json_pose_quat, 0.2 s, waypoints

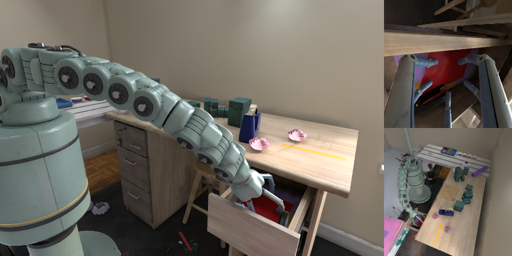R 442 -615 43, 59 -17 -79, 44 -75 50, 89, tips 0 -51 191, 48 -16 191, 30 41 191, -30 41 192, -48 -16 191. Camera -151 -786 523, 74 58 -34, 62 -78 0
{"arm": {"position": [0.442, -0.615, 0.043], "rotation": [0.186, 0.896, 0.303, 0.267], "gripper": 0.089, "thumb": [0.000, -0.051, 0.191], "index": [0.048, -0.016, 0.191], "middle": [0.030, 0.041, 0.191], "ring": [-0.030, 0.041, 0.192], "little": [-0.048, -0.016, 0.191]}}

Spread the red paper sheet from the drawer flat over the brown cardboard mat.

{"arm": {"position": [0.442, -0.616, 0.044], "rotation": [0.183, 0.896, 0.305, 0.266], "gripper": 0.096, "thumb": [0.000, -0.055, 0.191], "index": [0.053, -0.017, 0.191], "middle": [0.032, 0.045, 0.191], "ring": [-0.032, 0.045, 0.192], "little": [-0.053, -0.017, 0.191]}}
